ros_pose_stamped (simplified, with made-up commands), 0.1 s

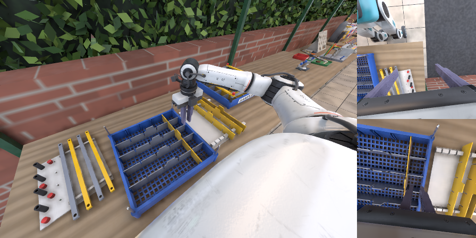R 446 -348 133, 1 0 -100, -8 -100 0, 22. L 350 370 298, 0 0 -100, 0 100 0, 128. Base. Head -38 44. Camera 134 -51 560, 56 -45 -70, -62 -78 0
right_pose: {position: {x: 0.4457, y: -0.3481, z: 0.1325}, orientation: {x: 0.999, y: -0.040, z: 0.005, w: 0.001}}
right_gripper: {position: 0.0224}
left_pose: {position: {x: 0.3504, y: 0.3705, z: 0.2982}, orientation: {x: 0.001, y: -1.000, z: 0.001, w: 0.000}}
left_gripper: {position: 0.1280}
base: {forward: 0.0000, left: 0.0000, turn_left: 0.000}
head: {pan: -0.671, tilt: 0.772}

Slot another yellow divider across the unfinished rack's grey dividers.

right_pose: {position: {x: 0.4455, y: -0.4080, z: 0.1325}, orientation: {x: 0.999, y: -0.036, z: 0.002, w: 0.000}}
left_pose: {position: {x: 0.3505, y: 0.3706, z: 0.2982}, orientation: {x: 0.001, y: -1.000, z: 0.000, w: 0.000}}
base: {forward: -0.0001, left: 0.0000, turn_left: 0.000}
